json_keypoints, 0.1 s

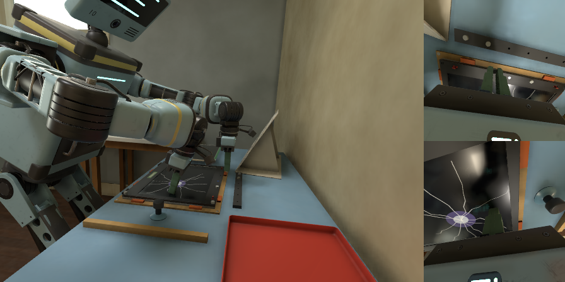R 427 -126 24, -25 0 -97, 1 -100 0, 0. L 579 54 54, 0 0 -100, 1 -100 0, 8. Base. Camera 625 -767 311, -13 97 -19, 99 14 5
{"right": {"points": [457.3, -126.0, 140.3, 426.6, -116.2, 24.2, 426.8, -136.2, 24.2]}, "left": {"points": [578.2, 54.5, 174.0, 578.7, 40.0, 54.1, 578.4, 68.2, 54.0]}, "base": [0.0, 0.0, 0.000]}

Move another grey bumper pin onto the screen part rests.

{"right": {"points": [456.9, -127.0, 129.2, 425.6, -117.1, 13.3, 425.8, -137.5, 13.3]}, "left": {"points": [614.2, 35.1, 170.0, 615.1, 24.8, 50.1, 614.9, 45.0, 50.0]}, "base": [-0.2, 0.0, 0.000]}
